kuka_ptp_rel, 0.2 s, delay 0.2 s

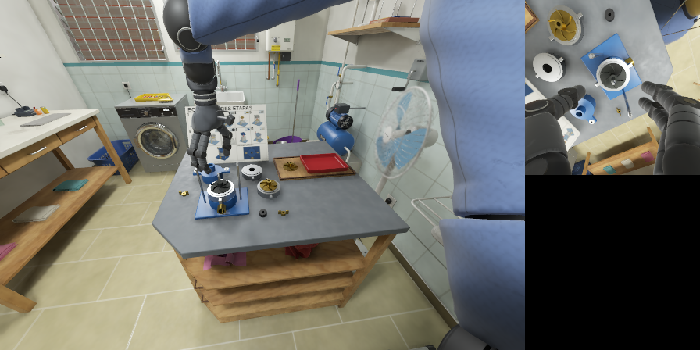R joints 134 16 -114 107 -68 37 38, 672 31 209, 0 0 -100, -78 63 0, 93, tips 0 -57 176, 15 58 178, -15 58 178. Torso joints 495. Base. Head -12 36. Camera 141 -20 507, 80 -16 -58, -20 -98 0

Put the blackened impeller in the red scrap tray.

PTP_REL {A1 -1.03, A2 -0.02, A3 -0.07, A4 0.46, A5 0.38, A6 -1.23, A7 0.54}
GRIP(69.2)
SET_thumb({thumb_x 0.0, thumb_y 2.0, thumb_z 0.0})
SET_index({index_x 0.0, index_y -6.5, index_z 0.0})
SET_middle({middle_x 0.0, middle_y -6.7, middle_z 0.0})
